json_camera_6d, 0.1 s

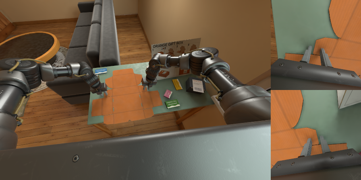R 94 -15 823, -12 54 83, 98 -7 19, 28. L -256 35 792, 11 51 85, 98 -20 -1, 30. Base. Head -6 58. Camera 705, 0 -53 -85
{"right": {"position": [0.094, -0.015, 0.823], "rotation": [-0.164, -0.838, 0.520, 0.979, -0.074, 0.190], "gripper": 0.028}, "left": {"position": [-0.256, 0.035, 0.792], "rotation": [-0.165, -0.838, 0.520, 0.980, -0.200, -0.012], "gripper": 0.030}, "base": [0.000, 0.000, 0.000], "head": [-0.103, 1.013]}

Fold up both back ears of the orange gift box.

{"right": {"position": [0.086, -0.012, 0.823], "rotation": [-0.164, -0.836, 0.524, 0.982, -0.087, 0.168], "gripper": 0.029}, "left": {"position": [-0.247, 0.035, 0.794], "rotation": [-0.165, -0.835, 0.525, 0.982, -0.191, 0.004], "gripper": 0.030}, "base": [0.000, 0.000, 0.000], "head": [-0.103, 1.013]}
